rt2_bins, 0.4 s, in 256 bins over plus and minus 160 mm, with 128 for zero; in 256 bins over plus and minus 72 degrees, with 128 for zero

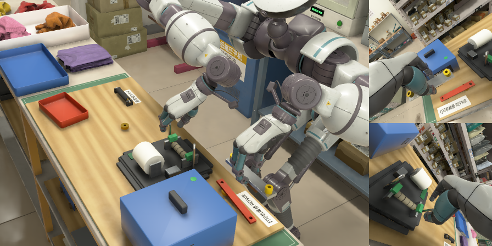R 673 93 974, 3 -43 -90, 100 -5 6, 24, tips 22 27 153, 22 90 155, 9 54 93. L 652 442 1034, 0 0 -100, -100 1 0, 25, tips 21 -35 156, 31 -81 157, 4 -81 157. Base. Camera 1303 1100 1815, -46 -68 -57, -84 54 3

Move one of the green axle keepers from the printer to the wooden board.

0 128 129 103 128 128 128 202 128 127 128 128 128 128 128 128 128 128 128 128 128 128 128 232 128 128 128 128 128 128 128 128 128 128 128 128
